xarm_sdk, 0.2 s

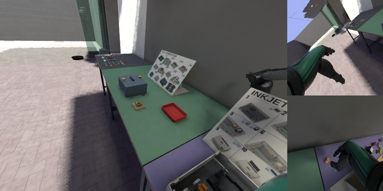R 363 -734 81, 11 12 -99, -62 -76 -16, 9, tips 15 30 124, 16 63 125, 6 44 74, -10 40 66, -22 39 60. L 532 395 374, 34 1 -94, -94 -1 -34, 96, tips 15 12 123, 21 -106 124, 4 -106 125, -13 -107 122, -28 -104 102. Base. Camera 169 -30 440, 78 -30 -56, -32 -94 6
right.set_servo_cartesian([363.3, -734.0, 81.3, -170.6, -0.3, -39.4])
right.set_gripper_position(78)
right.move_thumb(14.7, 29.8, 124.3)
right.move_index(15.6, 63.3, 125.1)
right.move_middle(6.3, 43.7, 74.3)
right.move_ring(-9.7, 40.0, 66.3)
right.move_little(-21.7, 38.6, 59.6)
left.set_servo_cartesian([531.9, 394.6, 374.3, -160.3, 0.3, -89.2])
left.set_gripper_position(850)
left.move_thumb(15.1, 12.0, 123.1)
left.move_index(21.1, -105.7, 124.2)
left.move_middle(4.0, -106.2, 125.3)
left.move_ring(-12.5, -106.9, 121.6)
left.move_little(-28.1, -104.4, 102.2)
base.move(0.0, 0.0, 0.0)

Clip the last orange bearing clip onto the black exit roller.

right.set_servo_cartesian([364.4, -731.1, 38.2, -170.3, 0.4, -39.4])
right.set_gripper_position(75)
right.move_thumb(14.9, 29.7, 124.3)
right.move_index(15.5, 63.7, 125.2)
right.move_middle(6.0, 43.7, 73.8)
right.move_ring(-9.8, 40.0, 65.7)
right.move_little(-21.5, 38.6, 59.7)
base.move(0.2, 0.1, 0.0)
